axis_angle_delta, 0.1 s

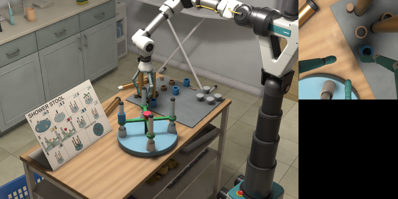R 336 -601 127, 0 0 -100, -69 72 0, 60, tips 0 -36 200, 31 18 200, -32 18 200. Base. Camera 1709 919 1383, -57 -62 -54, -74 68 0

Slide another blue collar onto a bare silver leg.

position: -4.5 0.1 -3.5; rotation: 0.01 0.00 1.00 8.0; gripper: 6.0; index: 0.0 0.0 0.0; middle: 0.0 0.0 0.0
base: 0.0 0.0 0.0
